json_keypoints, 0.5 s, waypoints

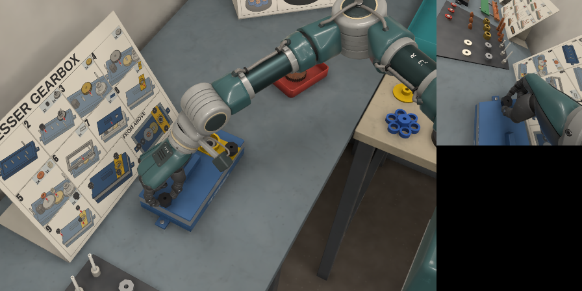R 567 6 72, -1 0 -100, 54 84 -1, 11, tips 14 29 124, 15 65 125, 7 44 64, -10 41 57, -22 41 52. Base. Camera 171 486 1043, 30 -53 -79, -87 -50 0
{"arm": {"points": [568.2, 6.6, 192.4, 558.5, -6.7, 72.5, 574.9, 19.1, 72.2], "thumb": [14.5, 29.0, 124.1], "index": [15.0, 65.3, 125.4], "middle": [6.7, 43.7, 63.8], "ring": [-9.7, 41.0, 56.9], "little": [-21.7, 40.8, 51.7]}, "base": [0.0, 0.0, 0.000]}

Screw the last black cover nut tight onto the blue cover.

{"arm": {"points": [568.2, 5.4, 192.8, 557.7, 3.3, 72.8, 577.2, 7.6, 72.7], "thumb": [16.8, 44.5, 119.4], "index": [18.0, 47.0, 119.4], "middle": [6.7, 44.8, 63.0], "ring": [-10.6, 43.7, 55.3], "little": [-21.6, 41.7, 50.8]}, "base": [-0.1, 0.0, 0.000]}
